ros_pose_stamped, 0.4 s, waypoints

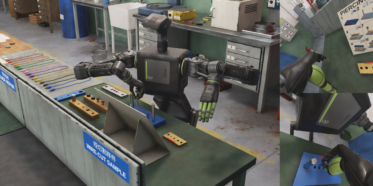R 253 -61 137, 0 -2 -100, -71 71 -1, 2, tips 15 38 124, 24 53 126, 6 57 125, -10 43 56, -22 42 51. L 434 398 210, 0 0 -100, -100 -1 0, 96, tips 15 12 123, 21 -106 124, 4 -106 125, -13 -107 122, -28 -104 102. Base. Camera 1802 769 939, -81 -42 -41, -45 89 -3
right_pose: {position: {x: 0.2528, y: -0.0612, z: 0.1369}, orientation: {x: 0.383, y: -0.924, z: 0.007, w: 0.005}}
right_gripper: {position: 0.0017}
right_thumb: {thumb_x: 0.0152, thumb_y: 0.0381, thumb_z: 0.1240}
right_index: {index_x: 0.0240, index_y: 0.0526, index_z: 0.1258}
right_middle: {middle_x: 0.0055, middle_y: 0.0571, middle_z: 0.1246}
right_ring: {ring_x: -0.0098, ring_y: 0.0427, ring_z: 0.0558}
right_little: {little_x: -0.0219, little_y: 0.0417, little_z: 0.0509}
left_pose: {position: {x: 0.4344, y: 0.3983, z: 0.2100}, orientation: {x: 0.711, y: -0.704, z: 0.000, w: 0.001}}
left_gripper: {position: 0.0960}
left_thumb: {thumb_x: 0.0150, thumb_y: 0.0120, thumb_z: 0.1231}
left_index: {index_x: 0.0211, index_y: -0.1056, index_z: 0.1242}
left_middle: {middle_x: 0.0040, middle_y: -0.1062, middle_z: 0.1253}
left_ring: {ring_x: -0.0126, ring_y: -0.1069, ring_z: 0.1215}
left_little: {little_x: -0.0281, little_y: -0.1044, little_z: 0.1022}
base: {forward: 0.0000, left: 0.0000, turn_left: 0.000}

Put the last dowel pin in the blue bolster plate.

right_pose: {position: {x: 0.2519, y: -0.0608, z: 0.0961}, orientation: {x: 0.383, y: -0.924, z: 0.005, w: 0.004}}
right_gripper: {position: 0.0000}
right_thumb: {thumb_x: 0.0153, thumb_y: 0.0475, thumb_z: 0.1206}
right_index: {index_x: 0.0230, index_y: 0.0490, index_z: 0.1246}
right_middle: {middle_x: 0.0060, middle_y: 0.0515, middle_z: 0.1220}
right_ring: {ring_x: -0.0099, ring_y: 0.0428, ring_z: 0.0555}
right_little: {little_x: -0.0216, little_y: 0.0417, little_z: 0.0509}
left_pose: {position: {x: 0.4342, y: 0.3976, z: 0.2102}, orientation: {x: 0.708, y: -0.707, z: -0.001, w: 0.001}}
base: {forward: 0.0003, left: 0.0000, turn_left: 0.001}
